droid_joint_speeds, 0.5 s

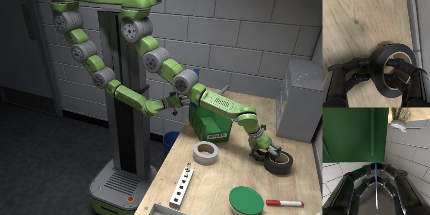R joints -85 27 2 47 -80 60 -47, -41 468 170, -64 75 17, -76 -64 -6, 0, tips 18 -6 145, 18 6 146, -18 6 146, -18 -6 146. L joints 80 40 13 28 150 59 -16, 152 887 20, -10 53 -84, 30 82 49, 23, tips 19 23 129, 18 -17 130, -18 -21 129, -18 16 130. Torso joints 832. Camera 1104 737 794, -79 -32 -52, -38 93 1

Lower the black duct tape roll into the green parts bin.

[0.00, -0.01, 0.00, 0.01, 0.00, 0.00, 0.01, 1.00, 0.000, 0.000, 0.000, 0.000, 0.000, 0.000, 0.000, 0.000, 0.000, 0.000, 0.000, 0.000, -0.02, -0.21, 0.30, 0.18, -0.16, 0.39, 0.06, 0.96, 0.000, -0.007, -0.003, 0.000, 0.017, -0.019, 0.000, 0.013, -0.009, 0.000, -0.015, -0.012, 0.000]
